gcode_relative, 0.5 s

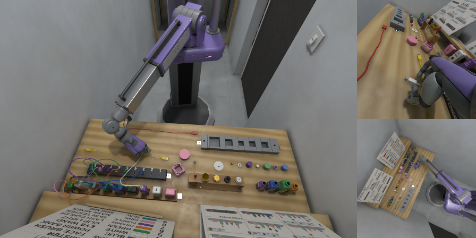R 624 -308 20, -12 10 -99, 63 77 0, 9, tips 17 28 104, 18 67 105, 6 36 87, -9 32 78, -18 32 70. Base. Camera 1028 -141 891, -55 4 -83, 9 100 -2

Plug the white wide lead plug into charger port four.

G91 G1 X4.6 Y4.9 Z-19.4 A-0.4 B-0.1 C1.0 S9.0
